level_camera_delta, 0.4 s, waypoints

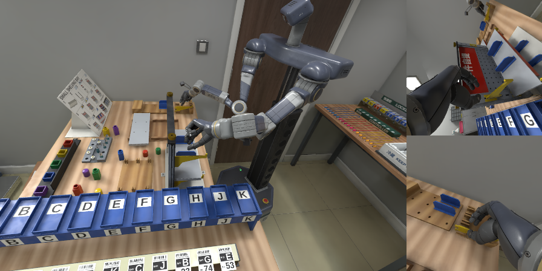R -87 720 1307, -40 92 -6, -14 0 99, 17, tips 15 31 124, 23 63 126, 6 63 125, -10 40 66, -21 39 60. L -3 472 554, -64 75 -13, 28 7 -96, 16, tips 15 -31 124, 24 -62 125, 7 -63 125, -10 -40 65, -21 -39 60. Base. Camera 1610, 6 61 79, 100 -10 0

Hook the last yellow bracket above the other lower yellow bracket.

R499542499499499501501t500500500i500500500m500500500l500500500 L500500499500500500501t500500500i500500500m500500500r500500500l500500500 B500500500
